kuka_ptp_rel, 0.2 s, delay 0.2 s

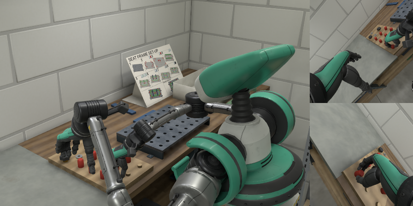R joints 93 6 -88 100 49 -80 70, 447 164 54, 1 -1 -100, 90 44 0, 18, tips 15 30 124, 24 62 125, 6 64 125, -10 40 66, -21 39 59. L joints 125 104 -73 124 103 -90 10, 359 382 270, 0 0 -100, -97 24 0, 96, tips 15 12 123, 21 -106 124, 4 -106 125, -13 -107 122, -28 -104 102. Torso joints 204. Base. Camera -306 920 804, 56 -73 -40, -79 -61 1

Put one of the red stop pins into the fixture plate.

R: PTP_REL {A1 3.90, A2 1.89, A3 3.44, A4 0.38, A5 4.98, A6 -1.91, A7 -2.62}
R: GRIP(0.6)
R: SET_thumb({thumb_x -0.3, thumb_y 2.9, thumb_z -1.0})
R: SET_index({index_x 0.3, index_y -2.1, index_z -0.2})
R: SET_middle({middle_x 0.3, middle_y -2.0, middle_z -0.6})
R: SET_ring({ring_x 0.0, ring_y 0.0, ring_z -1.3})
R: SET_little({little_x 0.8, little_y 0.1, little_z -1.7})
L: PTP_REL {A1 0.08, A2 -0.17, A3 0.15, A4 -0.10, A5 0.04, A6 -0.16, A7 0.10}
SET_torso({t1 -0.9})
